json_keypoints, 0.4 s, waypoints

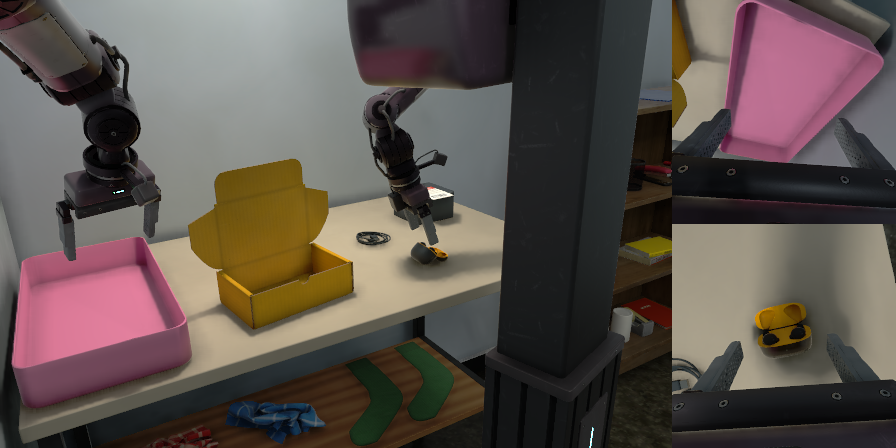R 333 -288 73, -13 -30 -94, -89 45 -2, 89. L 426 351 221, 42 0 -91, 0 100 0, 110. Base. Camera -373 616 500, 70 -63 -33, -68 -73 -5
{"right": {"points": [349.5, -251.5, 186.3, 381.9, -312.4, 74.1, 285.0, -263.0, 72.1]}, "left": {"points": [375.9, 351.0, 330.1, 425.9, 415.9, 220.9, 426.2, 285.9, 221.2]}, "base": [0.0, 0.0, 0.000]}

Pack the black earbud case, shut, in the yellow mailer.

{"right": {"points": [350.0, -236.3, 181.5, 386.6, -301.1, 72.7, 283.4, -266.8, 72.0]}, "left": {"points": [375.3, 351.1, 330.2, 425.3, 416.0, 221.0, 425.6, 286.0, 221.3]}, "base": [0.1, 0.1, 0.000]}
